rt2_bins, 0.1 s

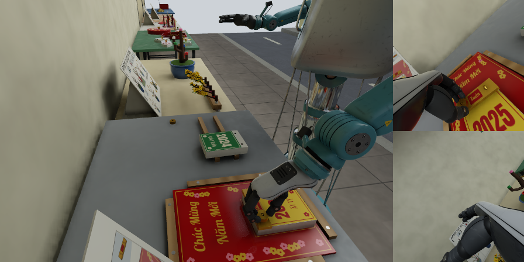R 464 -94 340, 6 100 3, 100 -7 1, 96, tips 15 -12 123, 21 106 124, 4 106 125. L 24 613 57, 0 0 -100, -69 -73 0, 17, tips 15 -32 124, 24 -62 125, 7 -64 125. Base. Camera -23 948 459, 46 -71 -54, -84 -55 0

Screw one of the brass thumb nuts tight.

0 128 128 128 128 128 128 0 128 128 128 128 128 128 128 128 128 129 128 128 126 128 120 251 127 129 129 128 127 128 128 128 128 128 128 128
